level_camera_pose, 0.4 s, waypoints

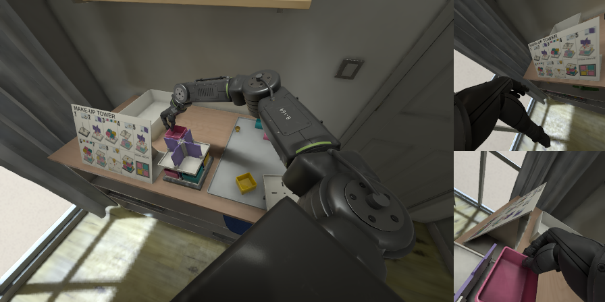R -251 447 517, -7 98 -17, -92 0 39, 0, tips 12 34 104, 20 42 106, 5 44 105, -8 36 47, -18 35 43. L -484 278 114, 0 100 0, 61 0 -79, 81, tips 13 10 103, 18 -89 104, 3 -90 105, -11 -90 102, -24 -88 86. Base. Head -38 49. Camera 645, 0 76 66, 100 0 0
R437612379493598483408500539000t500500500i500500500m500500500r500500500l500500500 L379569279500600500561500421081t500500500i500500500m500500500r500500500l500500500 B500500500 E500500

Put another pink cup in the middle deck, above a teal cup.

R438616377494598483408501540000t509542469i493478487m498480485
